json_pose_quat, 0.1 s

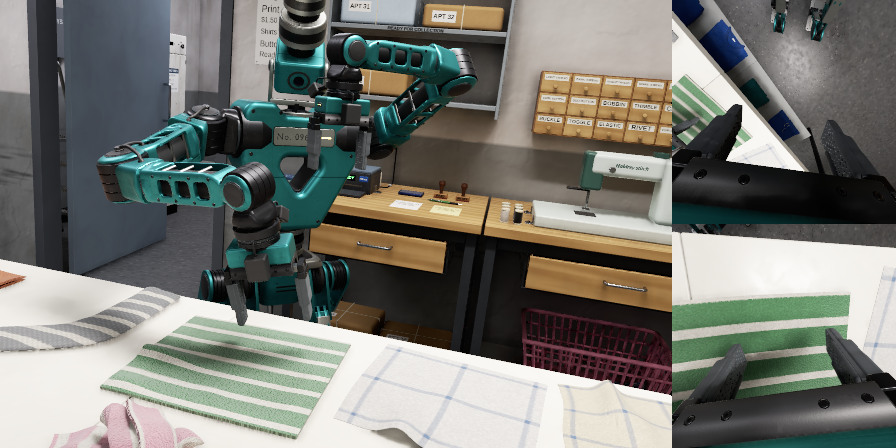R 538 -242 62, -2 26 -96, 56 80 21, 94. L 344 -45 271, 0 0 -100, 0 100 0, 94. Camera 1317 -585 415, -85 48 -23, 47 88 9
{"right": {"position": [0.538, -0.242, 0.062], "rotation": [0.048, -0.288, -0.948, -0.124], "gripper": 0.094}, "left": {"position": [0.344, -0.045, 0.271], "rotation": [0.001, 0.000, 1.000, 0.000], "gripper": 0.094}}

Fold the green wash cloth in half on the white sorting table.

{"right": {"position": [0.575, -0.226, 0.050], "rotation": [0.015, -0.312, -0.948, -0.061]}, "left": {"position": [0.344, -0.044, 0.271]}}
